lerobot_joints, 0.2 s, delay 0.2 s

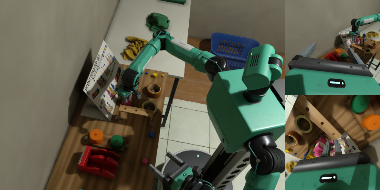R joints 63 63 -66 116 -104 95 -71, 513 -339 194, 3 -4 -100, 86 51 1, 14. L joints 26 35 -1 136 -101 64 -29, 497 153 444, 52 -85 -13, -82 -44 -38, 110. Torso joints 719. Camera 766 530 1426, -23 -57 -79, -96 25 9
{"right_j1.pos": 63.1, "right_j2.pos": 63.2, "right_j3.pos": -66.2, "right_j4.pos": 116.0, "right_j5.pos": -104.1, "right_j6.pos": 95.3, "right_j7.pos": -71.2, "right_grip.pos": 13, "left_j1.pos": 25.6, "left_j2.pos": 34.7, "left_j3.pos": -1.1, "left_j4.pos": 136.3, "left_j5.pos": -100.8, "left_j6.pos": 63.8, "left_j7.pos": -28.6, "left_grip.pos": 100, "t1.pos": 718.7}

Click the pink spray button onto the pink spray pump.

{"right_j1.pos": 63.3, "right_j2.pos": 76.3, "right_j3.pos": -63.8, "right_j4.pos": 118.6, "right_j5.pos": -99.2, "right_j6.pos": 90.9, "right_j7.pos": -111.8, "right_grip.pos": 0, "left_j1.pos": 25.7, "left_j2.pos": 34.7, "left_j3.pos": -1.1, "left_j4.pos": 136.2, "left_j5.pos": -100.9, "left_j6.pos": 63.8, "left_j7.pos": -28.5, "left_grip.pos": 100, "t1.pos": 718.6}
